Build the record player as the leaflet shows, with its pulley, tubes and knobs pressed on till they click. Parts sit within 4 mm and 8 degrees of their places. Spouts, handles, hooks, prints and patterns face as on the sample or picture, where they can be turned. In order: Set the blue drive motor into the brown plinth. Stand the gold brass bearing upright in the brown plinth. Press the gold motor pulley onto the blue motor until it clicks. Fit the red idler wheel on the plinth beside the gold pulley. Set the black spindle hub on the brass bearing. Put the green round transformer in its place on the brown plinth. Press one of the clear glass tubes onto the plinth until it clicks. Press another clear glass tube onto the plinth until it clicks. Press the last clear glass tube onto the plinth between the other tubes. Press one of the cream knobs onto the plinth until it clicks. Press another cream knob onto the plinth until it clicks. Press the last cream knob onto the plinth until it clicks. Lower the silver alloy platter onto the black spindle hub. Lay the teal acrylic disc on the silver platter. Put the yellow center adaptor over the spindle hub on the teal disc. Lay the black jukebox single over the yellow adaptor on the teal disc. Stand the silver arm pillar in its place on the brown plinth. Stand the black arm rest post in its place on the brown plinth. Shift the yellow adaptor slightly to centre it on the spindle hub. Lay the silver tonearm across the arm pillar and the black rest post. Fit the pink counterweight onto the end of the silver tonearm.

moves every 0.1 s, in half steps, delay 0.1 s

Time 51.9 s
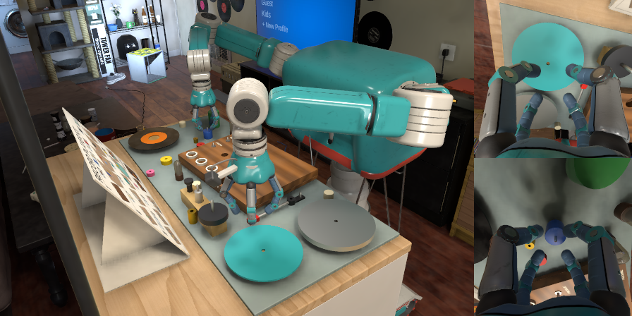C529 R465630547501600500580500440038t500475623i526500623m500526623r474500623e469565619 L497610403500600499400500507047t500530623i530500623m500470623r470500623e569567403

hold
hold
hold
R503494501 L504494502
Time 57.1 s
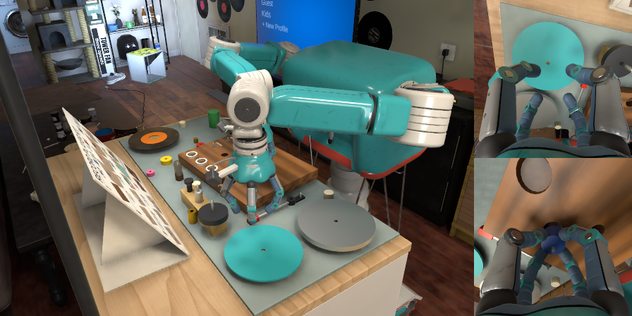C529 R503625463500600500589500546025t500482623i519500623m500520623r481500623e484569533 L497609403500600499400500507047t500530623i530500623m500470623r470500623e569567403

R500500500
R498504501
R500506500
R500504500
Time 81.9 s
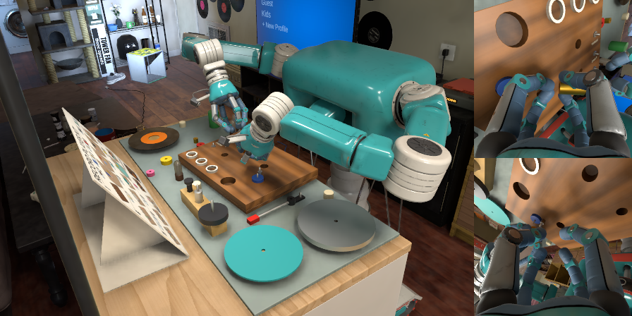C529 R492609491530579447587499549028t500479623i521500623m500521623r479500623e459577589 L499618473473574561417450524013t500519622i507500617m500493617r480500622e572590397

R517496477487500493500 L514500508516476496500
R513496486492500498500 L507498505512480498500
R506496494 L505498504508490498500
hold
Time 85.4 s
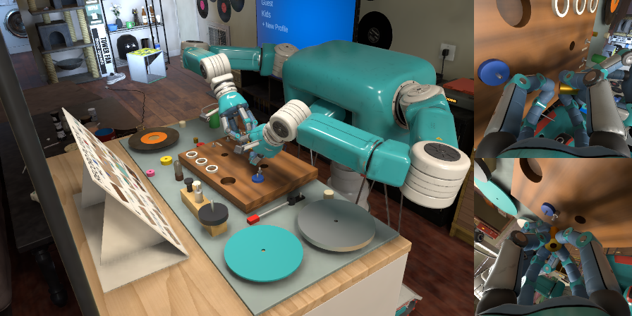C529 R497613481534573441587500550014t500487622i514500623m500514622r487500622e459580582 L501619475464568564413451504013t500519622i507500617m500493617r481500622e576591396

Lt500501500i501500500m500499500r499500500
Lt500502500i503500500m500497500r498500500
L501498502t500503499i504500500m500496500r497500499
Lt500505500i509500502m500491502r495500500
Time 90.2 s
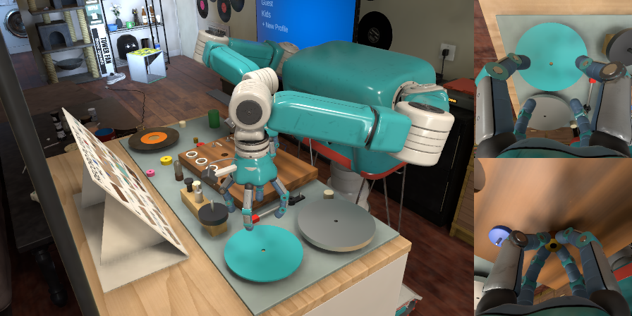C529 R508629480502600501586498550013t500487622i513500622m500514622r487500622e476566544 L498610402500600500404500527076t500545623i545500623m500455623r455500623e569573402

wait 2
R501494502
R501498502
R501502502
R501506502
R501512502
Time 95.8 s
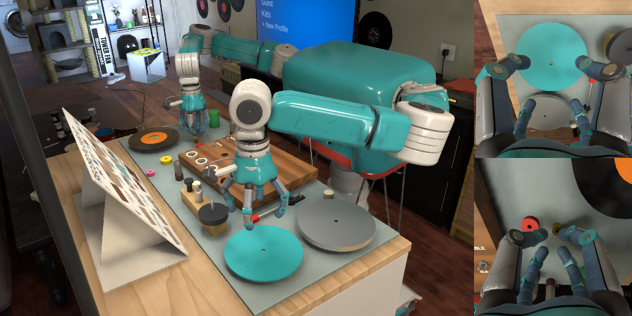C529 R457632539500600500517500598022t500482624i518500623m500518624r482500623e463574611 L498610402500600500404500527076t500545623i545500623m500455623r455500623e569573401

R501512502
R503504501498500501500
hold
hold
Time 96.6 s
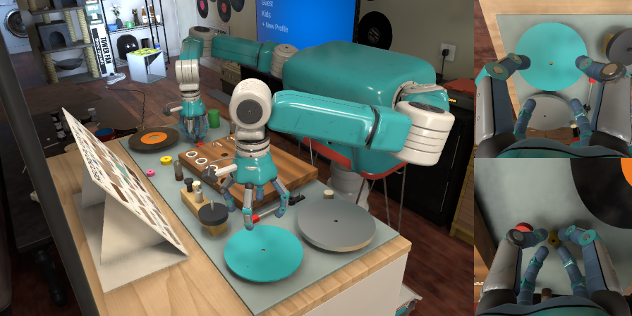C529 R456636539500600500517500599022t500482624i518500623m500518624r482500623e463575612 L498610402500600500404500527076t500545623i545500623m500455623r455500623e569573401

hold
R503500501
Rt500506500i495500500m500495500r505500500
Ri494500500m500494500r506500500
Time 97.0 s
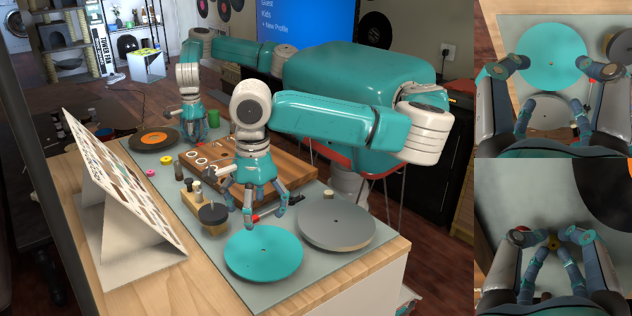C529 R456638539500600500517500599022t500482624i518500623m500518624r482500624e463576611 L498610402500600500404500527076t500545623i545500623m500455623r455500623e569573401

Rt500507499m500494499r506500499
Rt500507499i494500499m500494499r506500499
Rt500502499i498500499m500497499r502500499
Rt500506496i491500495m500490495r509500495
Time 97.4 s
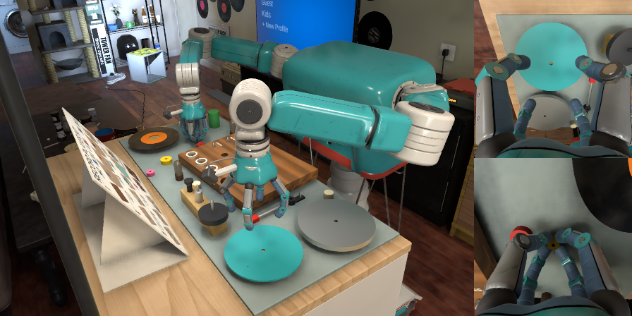C529 R456638539500600500517500599012t500488624i513500624m500513624r487500624e463576611 L498610402500600500404500527076t500545623i545500623m500455623r455500623e569573401

Rt500511493i484500491m500482490r516500491
Rt500514492i480500488m500479487r520500488
hold
hold
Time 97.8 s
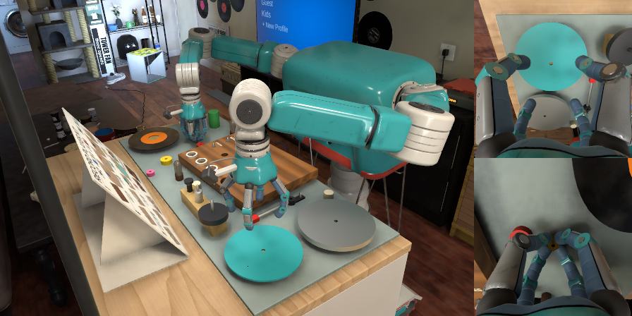C529 R456638539500600500517500599009t500489623i511500623m500512623r489500623e463576611 L498610402500600500404500527076t500545623i545500623m500455623r455500623e569573401

R501484502r518500489
R503468498500498500500
R514450480500494500500
R527442459500490500500
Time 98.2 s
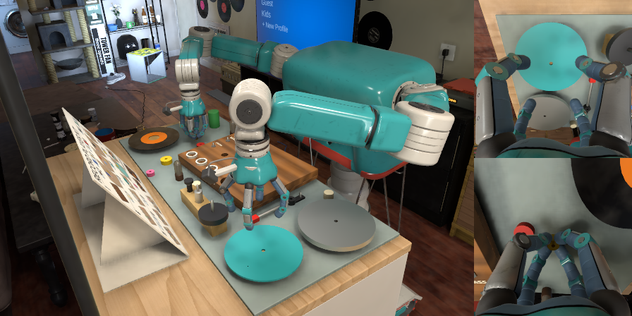C529 R458632537500600500515500599009t500489623i511500623m500512623r489500623e463574610 L498610402500600500404500527076t500545623i545500623m500455623r455500623e569573401

R540450436500486500500
R550466421500482500500
R553476415500480500500
R556480416500478500500e497486410
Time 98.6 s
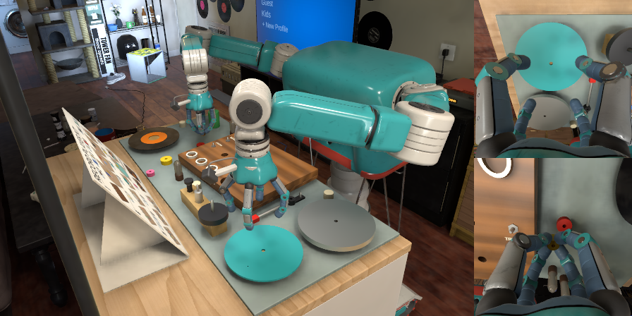C529 R466625523500600500504500600009t500489623i511500623m500512623r489500623e461572599 L498610402500600500404500527076t500545623i545500623m500455623r455500623e569573401

R556482416500478500500
R555482414500480500500
R553484415500480500500
R553484415500478500500
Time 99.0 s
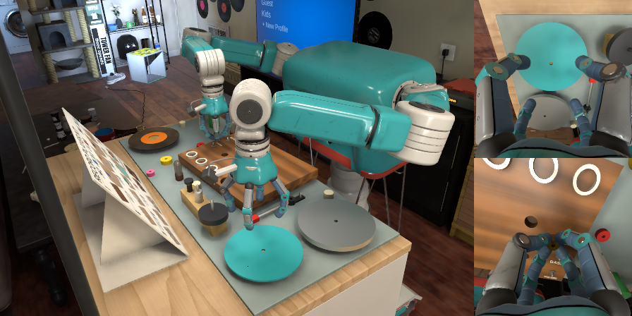C529 R477621504500600500488500599009t500489623i511500623m500512623r489500623e461569578 L498610402500600500404500527076t500545623i545500623m500455623r455500623e569573401

R555482414498478501500
R555482414498480501500
R555482414500480500500
R556484416499478498500
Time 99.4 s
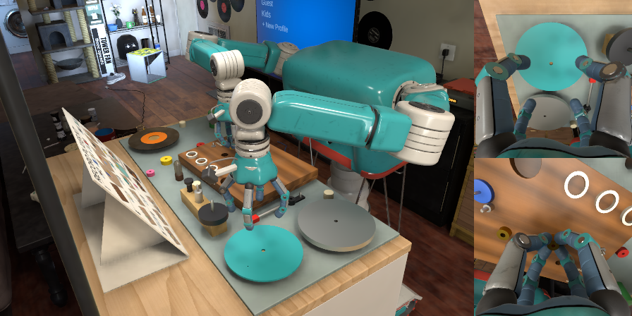C529 R489618485500600500472499596009t500489623i511500623m500512623r489500623e467568557 L498610402500600500404500527076t500545623i545500623m500455623r455500623e569573401

R554488417497478499500
R551494420498480501500
R541512435500484500500
R527526455500490500500
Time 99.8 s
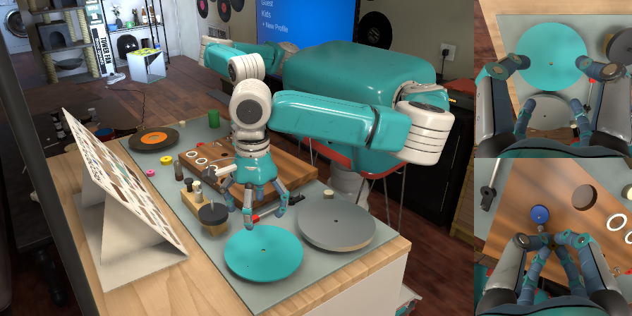C529 R501618466500600500457500590009t500489623i511500623m500512623r489500623e482569536 L498610402500600500404500527076t500545623i545500623m500455623r455500623e569573401

R513528479
R506522494498498501500
R503510501
hold
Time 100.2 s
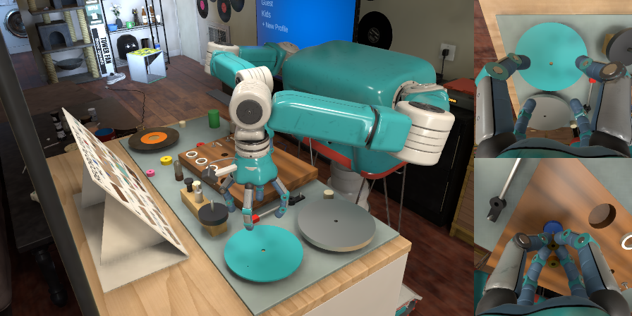C529 R503623463500600500454500589009t500489623i511500623m500512623r489500623e483572533 L498610402500600500404500527076t500545623i545500623m500455623r455500623e569573401

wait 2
R501498502
R500500500
R498502501
R501504502
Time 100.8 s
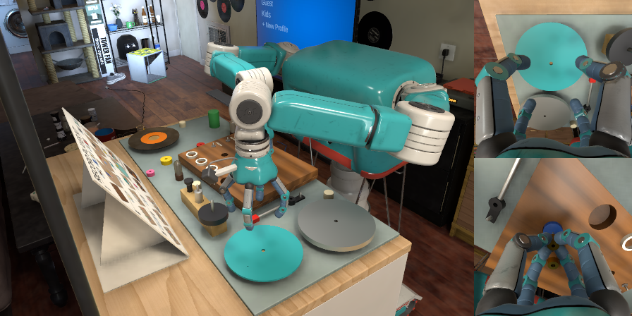C529 R503624463500600500454500589009t500489623i511500623m500512623r489500623e483572533 L498610402500600500404500527076t500545623i545500623m500455623r455500623e569573401

R501504502
R501506502
R501506502
R502506499
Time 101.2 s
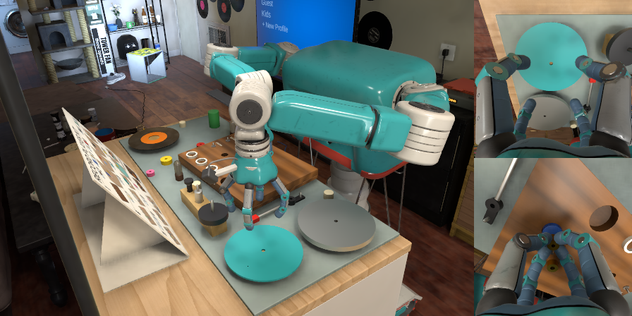C529 R503625463500600500454500589009t500489623i511500623m500512623r489500623e483573533 L498610402500600500404500527076t500545623i545500623m500455623r455500623e569573401

R502506499
R501506502
R501506502
hold
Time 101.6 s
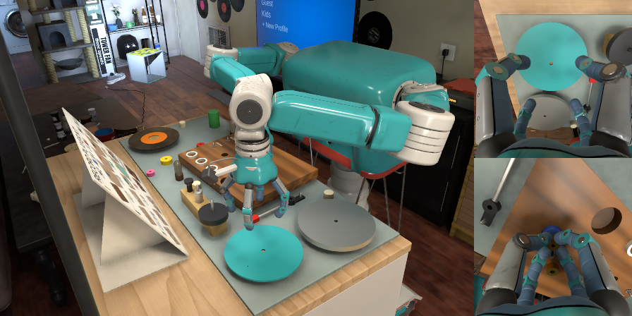C529 R503627463500600500455500589009t500489623i511500623m500512623r489500623e483574533 L498610402500600500404500527076t500545623i545500623m500455623r455500623e569573401

hold
hold
R500502500t500520486i473500480m500471478r527500480
R500506500t500526480i465500469m500464467r535500470
R501510502t500527479i465500468m500463466r535500468
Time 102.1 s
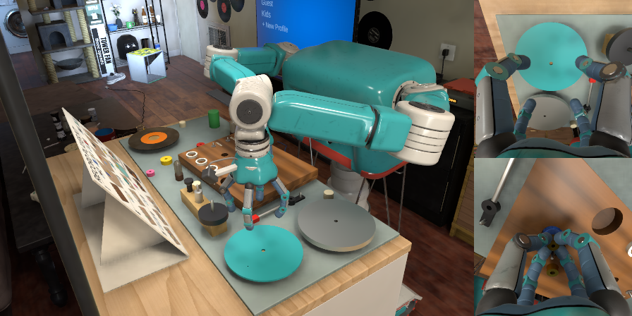C529 R503628463500600500454500589009t500490623i511500622m500511623r489500622e482574533 L498610402500600500404500527076t500545623i545500623m500455623r455500623e569573401

R501512502t500526480i465500469r535500469
R500516500m500464467
R500520500
R500524500
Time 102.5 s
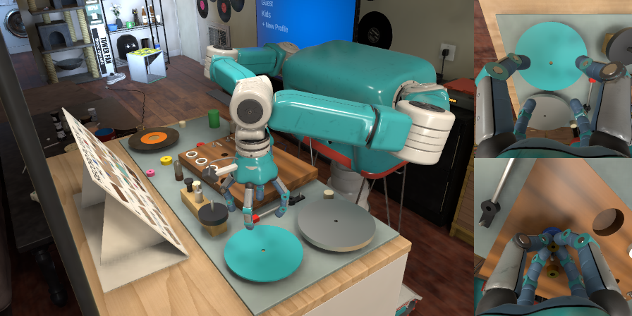C529 R503628463500600499455501589007t500490622i510500622m500511622r489500622e482575533 L498610402500600500404500527076t500545623i545500623m500455623r455500623e569573401

R500528500
R500532500
R500538500
R500540500
R499498498502500499500
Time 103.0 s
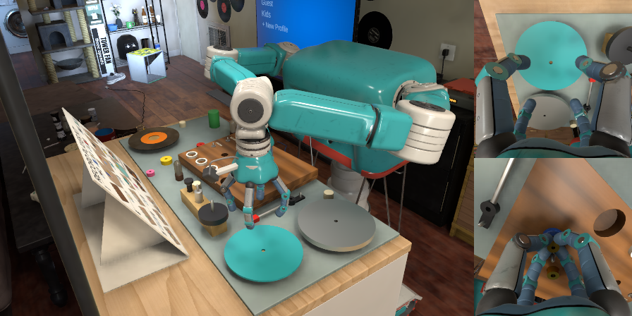C529 R503629463500600499455501589007t500490622i510500621m500511622r490500621e482575533 L499609402500600500404500527076t500545623i545500623m500455623r455500623e569573401

R500498500t500526480m500464469
hold
hold
hold
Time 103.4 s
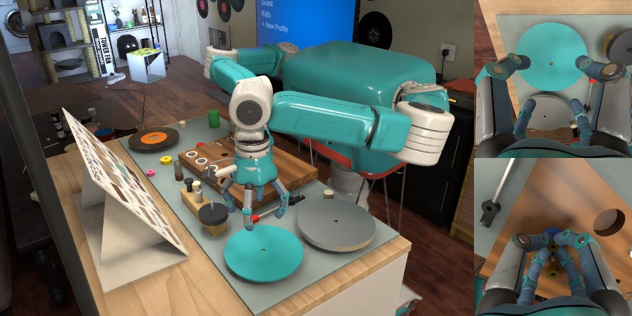C529 R503628463500600499455501589008t500490622i510500622m500511622r489500622e482575533 L498610402500600500404500527076t500545623i545500623m500455623r455500623e569573402

hold
R499500503
R499496503
hold
hold
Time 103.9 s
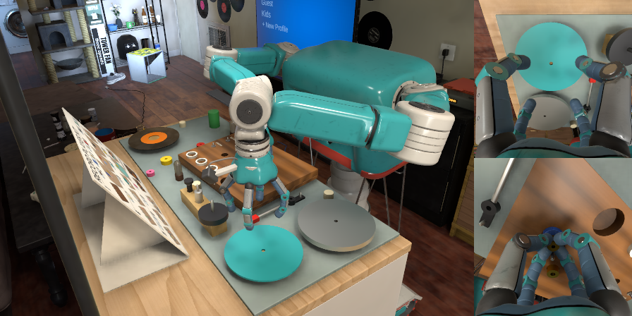C529 R503628463500600500455501589008t500490622i510500622m500511622r489500622e482575533 L498610402500600500404500527076t500545623i545500623m500455623r455500623e569573401

Rt500521486i471500478m500470478r529500478
Rt500507496i489500494m500488494r511500494
Rt500499500i501500500m500501500r499500500
Rt500498500i502500500m500502500r498500500
Rt500498499i503500499m500503499r498500499
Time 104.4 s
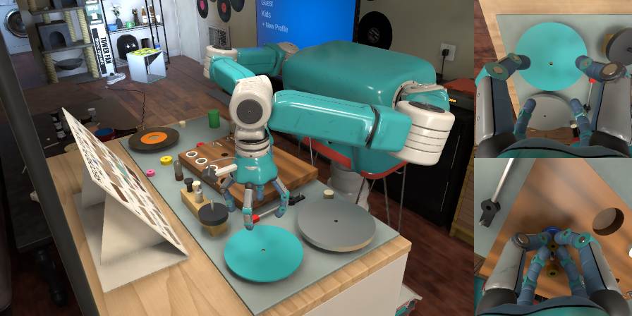C529 R503628463500600499455501589012t500488623i512500623m500513623r487500623e482575533 L498610402500600500404500527076t500545623i545500623m500455623r455500623e569573401

Rt500497499m500503499r498500499
Ri502500500r498500500
Rm500501500
R502494499
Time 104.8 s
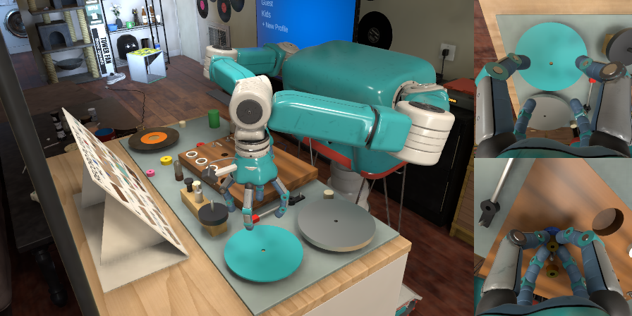C529 R503628463500600500455500589017t500485622i514500622m500516622r485500622e482575533 L498610402500600500404500527076t500545623i545500623m500455623r455500623e569573401

R501484502t500499501i502500501m500501501r499500501
R499472507500498500500t500498501r498500501
R487460526500492500500i502500501m500501501
R474458547500484500500t500495500i505500500m500505500r495500500 L501498502
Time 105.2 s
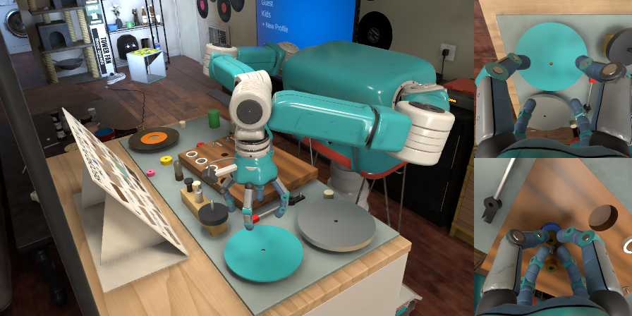C529 R502624464500600500453500588020t500484623i516500623m500517623r484500623e482573534 L498610402500600500404500527076t500545623i545500623m500455623r455500623e569573401

R458474568501476502500t500493500i507500500m500507500r493500500 L501498502
R450492581501470502500
R448504587500468500500
R446508588500468500500
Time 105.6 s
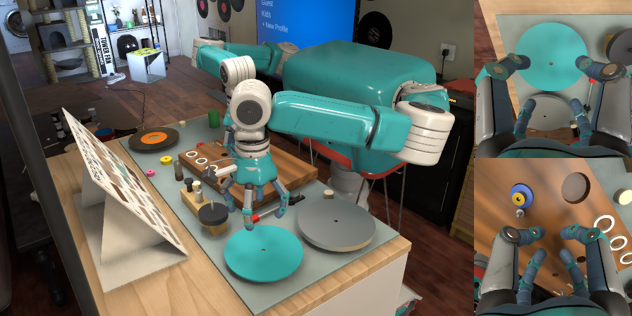C529 R492620479500600500437500578033t500477623i522500623m500523623r478500623e473571547 L498610402500600500404500527076t500545623i545500623m500455623r455500623e569573401

R446508588500468500500
R448506587503470501500
R448506587503470501500
R448506587500468500500
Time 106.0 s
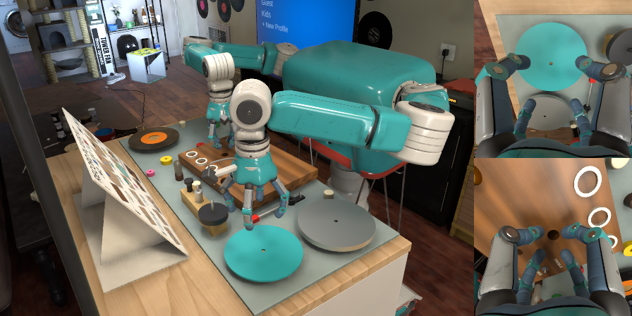C529 R480622498500600500421500561034t500476623i523500623m500524623r477500623e463573566 L498610402500600500404500527076t500545623i545500623m500455623r455500623e569573401

R449508589500468500500
R448508587501470502500
R449512584503470501500
R451516580502470499500e503508583
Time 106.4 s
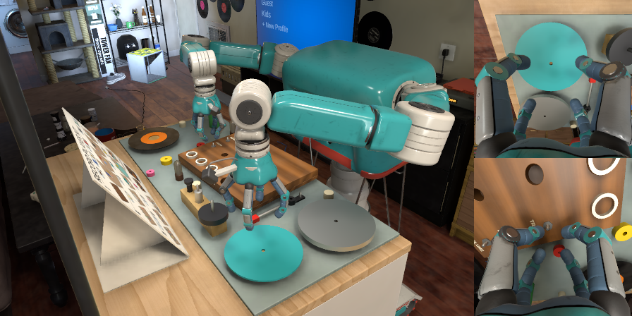C529 R469624517500600500409500541034t500476623i523500623m500524623r477500623e459576587 L498610402500600500404500527076t500545623i545500623m500455623r455500623e569573401

R462528563500476500500
R475538542500484500500
R489534520
R498522505
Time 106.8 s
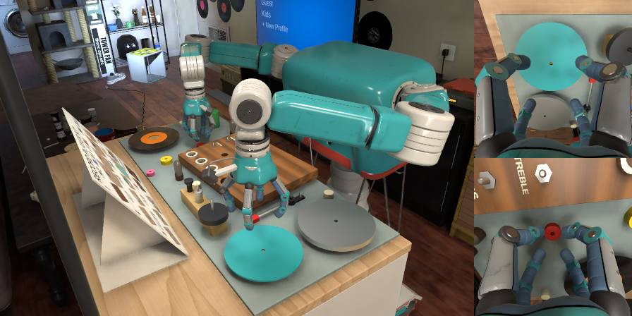C529 R461632529501600500403501526034t500476623i523500623m500524623r477500623e460580603 L498610402500600500404500527076t500545623i545500623m500455623r455500623e569573401

R503510501
hold
hold
hold
R500506500
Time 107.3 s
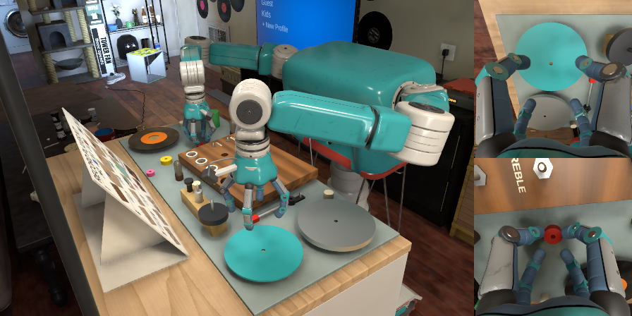C529 R461634530500600500403500526034t500476623i523500623m500524623r477500623e460581603 L498610402500600500404500527076t500545623i545500623m500455623r455500623e569573401

R500516500
R500520500
R502516499
R503508501
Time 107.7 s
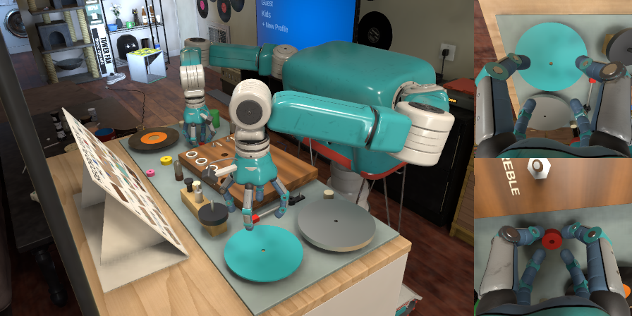C529 R461638529500600500403500526034t500476623i523500623m500524623r477500623e459583602 L498610402500600500404500527076t500545623i545500623m500455623r455500623e569573401

hold
hold
Rt500503500i497500500m500496500r504500500
Rt500504500i496500500
Rt500504500i496500500m500496500r505500500
